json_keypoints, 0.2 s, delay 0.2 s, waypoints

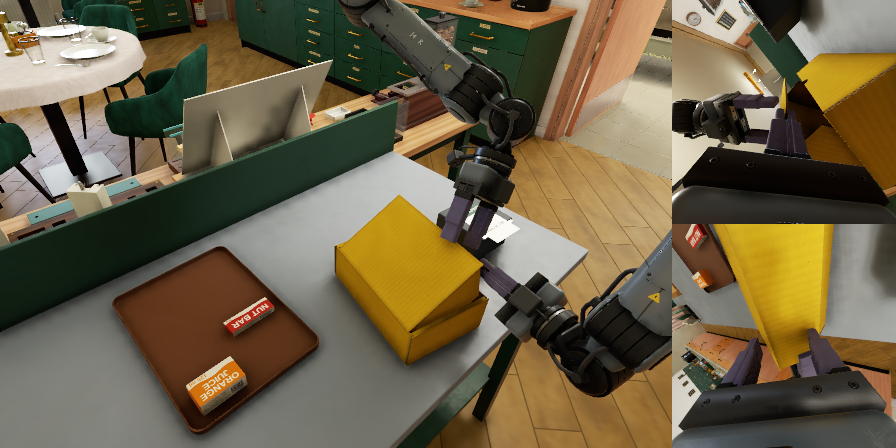R 278 159 162, 55 26 -79, -82 -1 -57, 65. L 266 214 126, 1 -100 0, 78 0 -63, 2. Base. Camera 735 526 628, -38 -68 -63, -87 49 0
{"right": {"points": [211.5, 128.1, 256.7, 312.3, 159.7, 185.7, 242.7, 159.2, 137.3]}, "left": {"points": [265.5, 333.7, 126.3, 275.0, 213.7, 119.4, 257.5, 213.6, 133.4]}, "base": [0.0, 0.0, 0.000]}

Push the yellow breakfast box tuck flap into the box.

{"right": {"points": [216.6, 127.6, 253.5, 317.2, 159.6, 182.5, 247.6, 158.9, 134.1]}, "left": {"points": [265.8, 333.5, 125.2, 276.7, 213.6, 117.7, 256.4, 213.5, 132.8]}, "base": [0.1, -0.2, 0.000]}
